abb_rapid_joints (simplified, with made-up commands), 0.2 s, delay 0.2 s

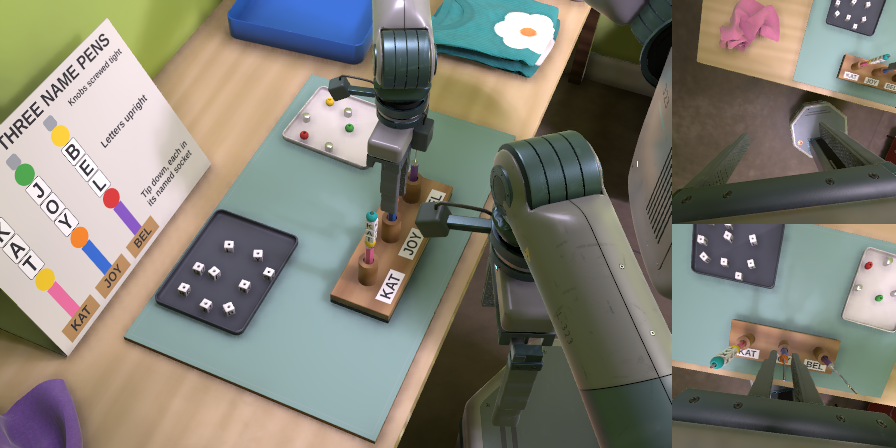R joints 111 28 -110 127 -81 72 -67, 458 -93 126, 0 0 -100, -34 -94 0, 26. L joints 132 63 -94 133 127 -101 73, 363 300 332, 0 0 -100, 0 -100 0, 128. Torso joints 625. Base. Camera 513 771 1098, 2 -64 -77, -100 -3 0
T_ROB_R: MoveAbsJ [110.7,28.4,-110.1,126.5,-81.1,71.5,-66.9], v10, fine, tool0;
T_ROB_R: g_MoveTo 26.4;
T_ROB_L: MoveAbsJ [131.8,62.5,-93.8,132.8,127.1,-100.8,73.3], v10, fine, tool0;
T_ROB_L: g_MoveTo 128.0;
Set_torso [624.6];
Set_base [0.0,0.0,0.0];

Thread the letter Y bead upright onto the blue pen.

T_ROB_R: MoveAbsJ [111.0,29.0,-109.8,124.2,-79.8,72.4,-69.9], v50, fine, tool0;
T_ROB_R: g_MoveTo 30.1;
Set_base [0.0,0.1,0.0];
